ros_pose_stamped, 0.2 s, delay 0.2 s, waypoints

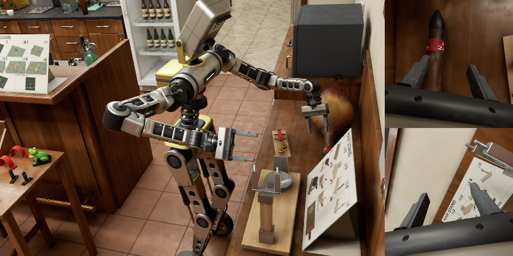R 436 -370 366, 100 9 1, 6 -60 -80, 72. L 551 182 115, 26 -36 -90, -96 -1 -27, 66. Base. Camera 813 -1372 1122, -44 73 -53, 89 45 -11
right_pose: {position: {x: 0.4365, y: -0.3704, z: 0.3661}, orientation: {x: -0.643, y: 0.285, z: -0.622, w: 0.344}}
right_gripper: {position: 0.0717}
left_pose: {position: {x: 0.5507, y: 0.1821, z: 0.1149}, orientation: {x: 0.673, y: -0.704, z: 0.226, w: 0.034}}
left_gripper: {position: 0.0661}
base: {forward: 0.0000, left: 0.0000, turn_left: 0.000}

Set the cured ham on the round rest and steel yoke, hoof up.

right_pose: {position: {x: 0.4537, y: -0.2942, z: 0.3061}, orientation: {x: -0.616, y: 0.337, z: -0.591, w: 0.398}}
left_pose: {position: {x: 0.5906, y: 0.2137, z: 0.1049}, orientation: {x: 0.739, y: -0.652, z: 0.148, w: 0.083}}
